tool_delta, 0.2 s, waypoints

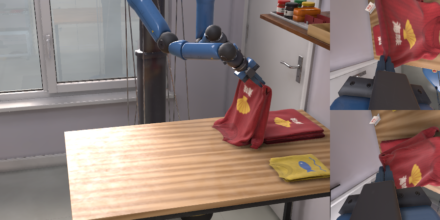R 423 659 1868, 72 67 18, -65 74 -17, 6. L 372 657 2046, 64 75 -15, -75 66 7, 6. Base. Camera 944, 0 39 92, 100 -1 0

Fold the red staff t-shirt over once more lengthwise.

R500500499500500500498 L500501498500500500498 B500500500
